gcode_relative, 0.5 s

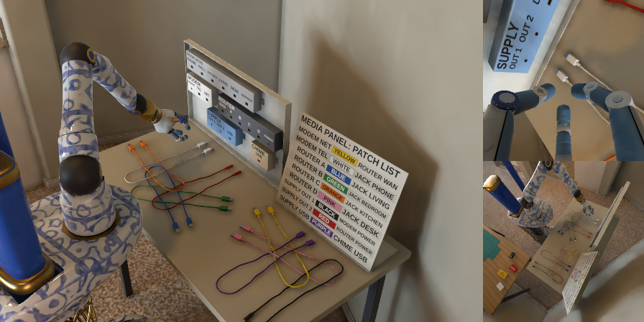R 618 182 897, 67 -18 -72, -70 19 -69, 24, tips 0 -20 147, 17 9 146, -17 10 147. Base. Camera -552 -1048 2030, 62 50 -60, 63 -78 0

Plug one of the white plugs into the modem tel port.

G91 G1 X0.1 Y0.3 Z0.0 A0.0 B0.0 C0.0 S23.8
M100 (base) 17.7 30.6 0.0
